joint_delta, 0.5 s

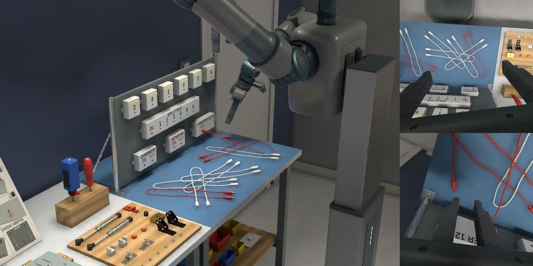R joints 90 46 -123 120 -131 53 -109, 563 -221 1009, 33 12 -93, -33 94 0, 26. L joints 152 48 -106 131 141 -89 90, 326 210 1470, 0 0 -100, -23 97 0, 128. Torso joints 922. Base. Camera -655 1761 1909, 53 -76 -38, -82 -57 -1

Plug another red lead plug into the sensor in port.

R466512490412519412371500 L501499501500501500501500 B500500500
